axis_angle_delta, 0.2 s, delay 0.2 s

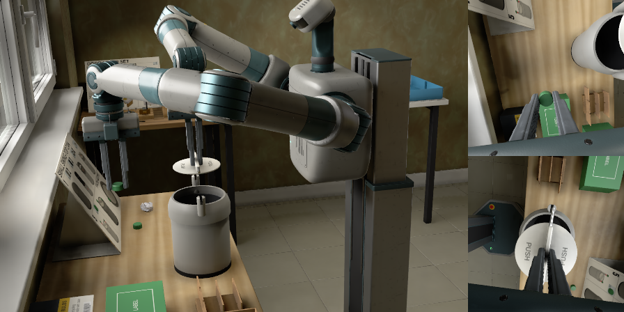R 434 122 299, -1 -1 -100, 100 -3 -1, 8. L 637 223 292, 0 -1 -100, -100 -2 0, 27. Base. Camera 570 1637 804, -15 -94 -31, -99 17 -4

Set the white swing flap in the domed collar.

right position: 0.1 1.3 -2.3; rotation: 0.91 -0.42 -0.02 0.5; gripper: 0.0
left position: 0.3 1.9 0.7; rotation: 0.98 0.13 0.12 0.3; gripper: 0.0
base: 0.0 0.0 0.0
